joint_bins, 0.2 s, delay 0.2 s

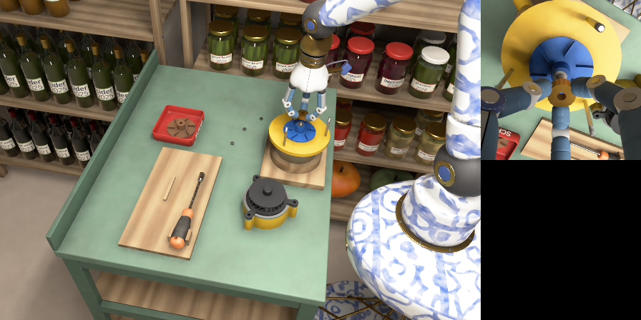R joints 58 16 22 118 -8 47 -117, 362 -238 177, 1 -1 -100, 6 100 -1, 20, tips 0 -18 146, 16 9 146, -15 9 146. Torso joints 587. Base. Camera 386 595 879, 10 -67 -73, -98 -18 3

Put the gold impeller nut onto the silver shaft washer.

127 130 127 129 127 125 129 9 128 128 128 128 128 128 128 128 128 128 128 128 128
